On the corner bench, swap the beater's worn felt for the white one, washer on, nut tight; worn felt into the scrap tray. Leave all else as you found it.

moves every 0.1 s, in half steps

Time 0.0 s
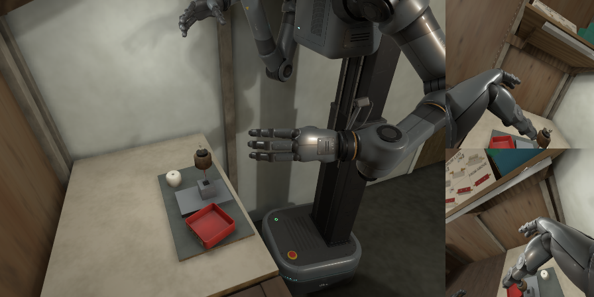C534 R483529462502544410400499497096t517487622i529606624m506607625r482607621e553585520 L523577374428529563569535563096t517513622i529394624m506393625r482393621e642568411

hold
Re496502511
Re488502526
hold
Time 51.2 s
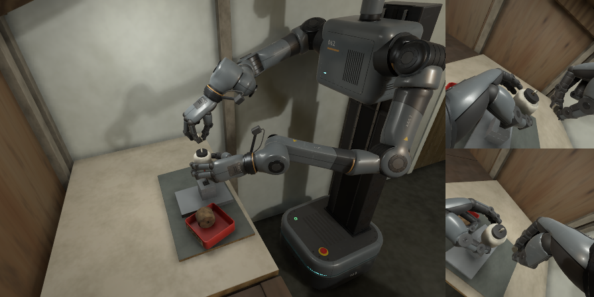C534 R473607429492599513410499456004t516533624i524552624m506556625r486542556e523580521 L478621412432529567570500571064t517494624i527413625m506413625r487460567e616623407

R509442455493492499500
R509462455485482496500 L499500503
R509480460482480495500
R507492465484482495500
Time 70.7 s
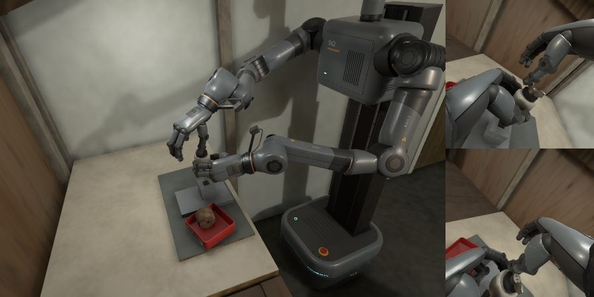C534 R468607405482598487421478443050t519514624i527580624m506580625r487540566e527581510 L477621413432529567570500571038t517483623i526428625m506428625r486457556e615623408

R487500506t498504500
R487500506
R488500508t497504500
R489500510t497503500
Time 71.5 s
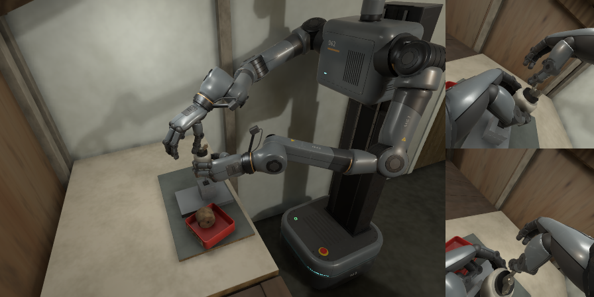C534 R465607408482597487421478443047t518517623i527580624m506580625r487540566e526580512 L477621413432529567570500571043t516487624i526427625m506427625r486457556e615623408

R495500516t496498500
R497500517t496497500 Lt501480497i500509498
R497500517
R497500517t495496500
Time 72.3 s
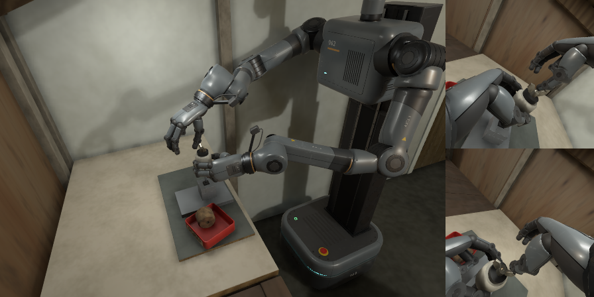C534 R465606414482597487421478443049t514514624i527580624m506580625r487540566e524581517 L477621413432529567570500571041t516487624i526429624m506428625r486457556e615623408

R509502509
R510502506t501496499
R510502506
R512500505t501496500
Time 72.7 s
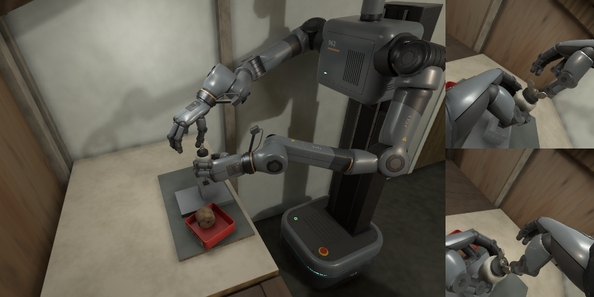C534 R467607415482597487421478443050t515513623i527580624m506580625r487540566e524583519 L477621413432529567570500571039t516485623i526429624m506429625r486457556e615623408

R511500504t501496500
R513500503
R512500501t502498500
R511500499
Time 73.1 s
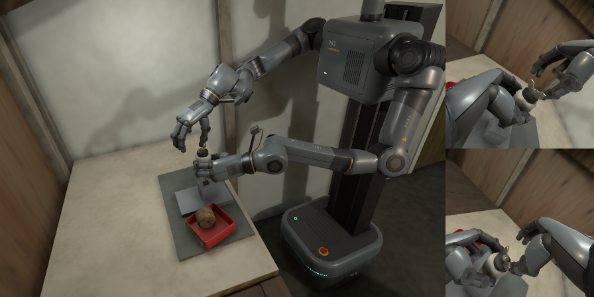C534 R469606416482597487421478443052t516512623i527580624m506580625r487540566e524584521 L477621413432529567570500571039t516484623i526429624m506429625r486457556e615623408

R513500498t502499501
R513500496t502499501
R513500494t502498501
R514500493
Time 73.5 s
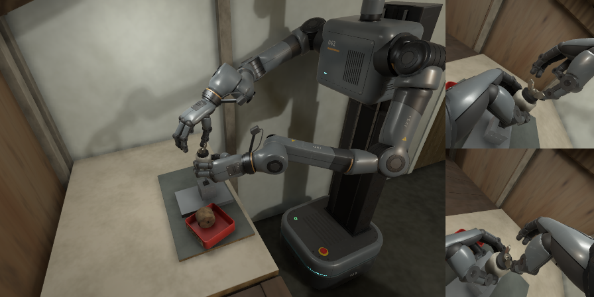C534 R471606415482597487421478443049t515515624i527580624m506580625r487540566e525584521 L477621413432530567570500571038t516484623i526429624m506429625r486457556e615623408

R515500490t504496500
R516500488
R502500499500500500500t506494500 L502500499
R501500502t508492500
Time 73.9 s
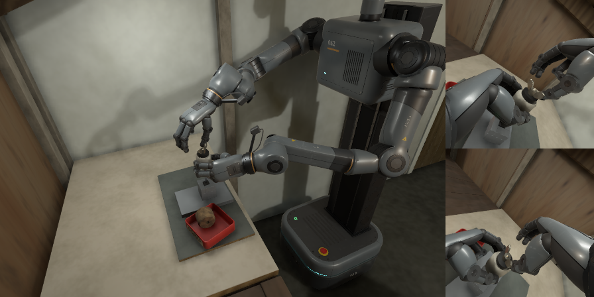C534 R471607416482597487421478442048t516515624i527580624m506580625r487540566e525584521 L478621413432529567570500571038t516484623i526430624m506429624r486457556e615623408

Lt503483498i500506499m499506498
Rt505493500
hold
Rt504492500
hold
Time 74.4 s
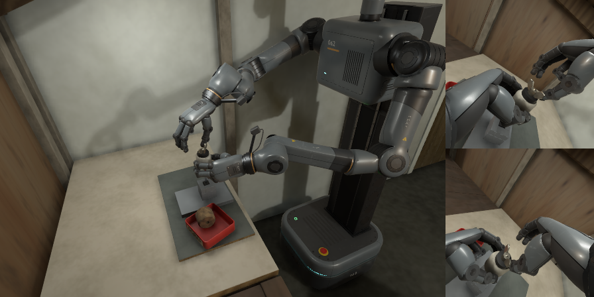C534 R471607416482597487421478442049t517515623i527580624m506580625r487540566e525584521 L478621413432529567570500571038t517484624i526430624m506430624r486457556e615623408

R500498500
R493498504
R488494508
R489488510t501496501
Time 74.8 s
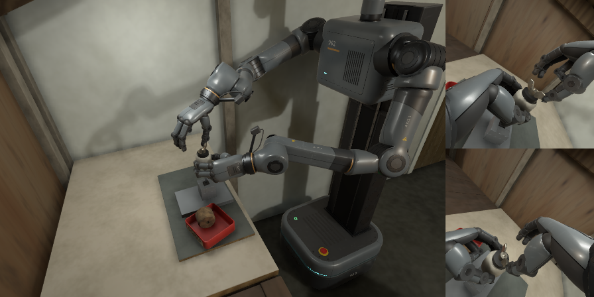C534 R469606417482598487421478442055t521508623i527580624m506580625r487540566e524584522 L478621413432529567570500571038t517484624i526429625m506429624r486457556e615623408

R492476511t498500500
R495468509t497505500
R499476503t497506500
R502490499
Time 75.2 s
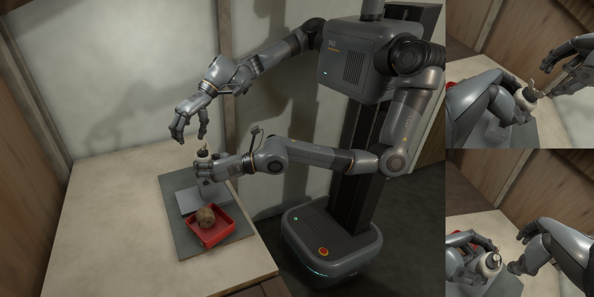C534 R468601418482597487421478443051t518512624i527580624m506580625r487540566e523582522 L478621413432529567570500571041t517485624i526428625m506428625r486457556e615623408

Rt499502500 Lt501483497i500508498m499508497
R500500500
hold
hold
R503484501 Lt501488499i500505499m499505499
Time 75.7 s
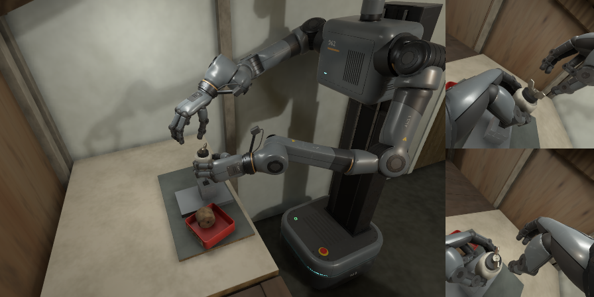C534 R468601418482598487421478443050t517513624i527580624m506580625r487540566e523582522 L478621413432529567570500571044t516487624i526427625m506427625r486457556e615623408

R504466500 Lt500497500i500501500m500501500
R512458501499502503500 Lt500499500i500499500m500500499
R523460502497504504500 Lt501500500m500499500
R533466504496506504500 Lt501500500i500499500m500499500
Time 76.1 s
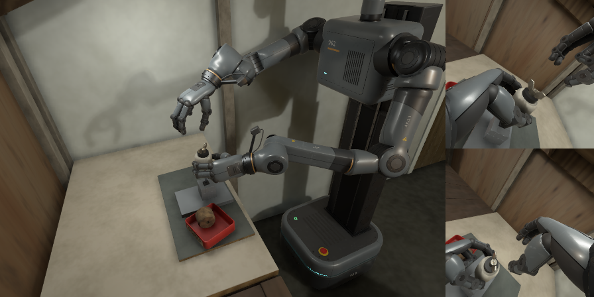C534 R472592418480597486420475445050t517513624i527580624m506580625r487540566e523580522 L478621413432529567570500571050t517490624i526424625m506424625r486457556e615623408

R540472505495508507500 L502498499t500501500i500499500m500499500
R542476504495508507500 L513492487t500504500i501492500m500492500r500501503
R541478502495508507500e500502504 L529486472t500510499i501485499m500485499r500502506
R537482502496508506500 L542482459t500513499i502482499m500482499r500502507
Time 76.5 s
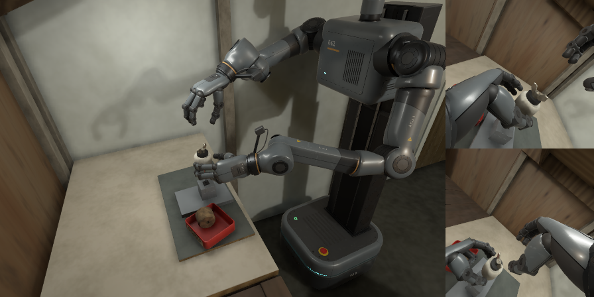C534 R480587419473595483419469451050t517513624i527580624m506580625r487540566e523581524 L482619409432529567570500571067t517497624i527413624m506413625r487459560e618623405

R528488502498506505500 L548480454t500508500i501488500m500488500r500501506
R513494500 L548480454t500503500r500501505
R503498501 L542482459
L533486468
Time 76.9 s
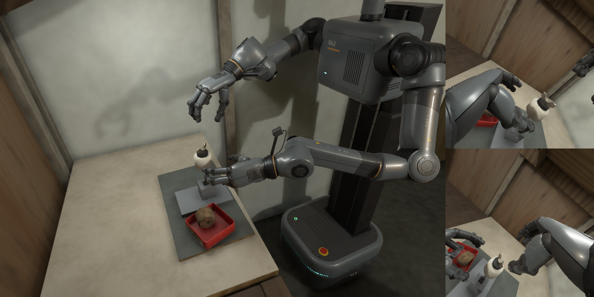C534 R483585419471594483418467452050t517513624i527580624m506580625r487540566e523582523 L491615399432529567570500571081t517502623i528404625m506404625r487460566e628620397

L522490478
L512494488
hold
hold
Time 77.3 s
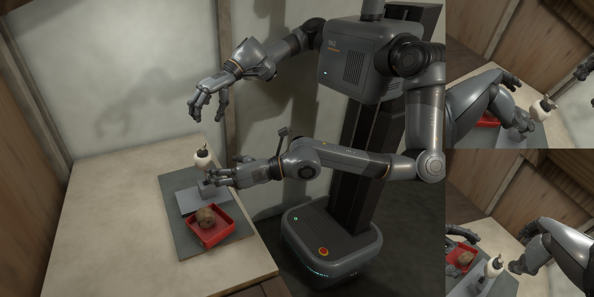C534 R483585419472594483418467452050t517513624i527580624m506580625r487540566e523582523 L494614397432529567570500571081t517502623i528404625m506404625r487460566e631619394

hold
hold
hold
hold
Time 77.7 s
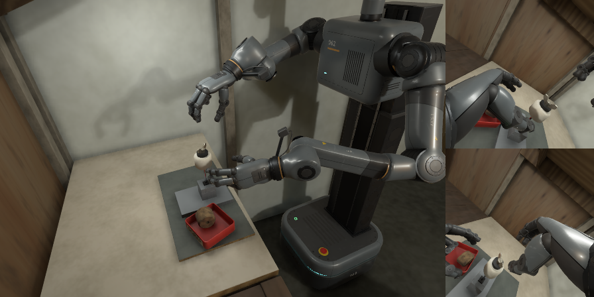C534 R483585419472594483418467452050t517513624i527580624m506580625r487540566e523582523 L494614397432529567570500571081t517502623i528404625m506404625r487460566e631619394

hold
hold
hold
hold
